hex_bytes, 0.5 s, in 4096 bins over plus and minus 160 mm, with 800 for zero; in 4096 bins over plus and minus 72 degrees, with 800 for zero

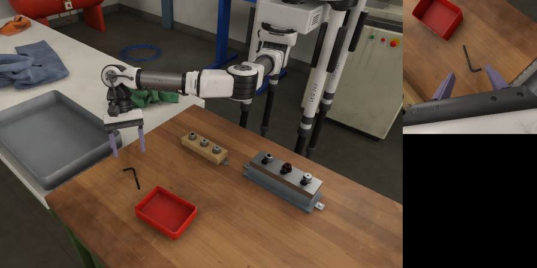R -207 604 663, 14 88 -45, -96 2 -27, 70. Base. Camera 679, 1 63 78, 100 -2 0

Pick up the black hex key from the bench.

7E47EB7FC82F82579B5C3800800800
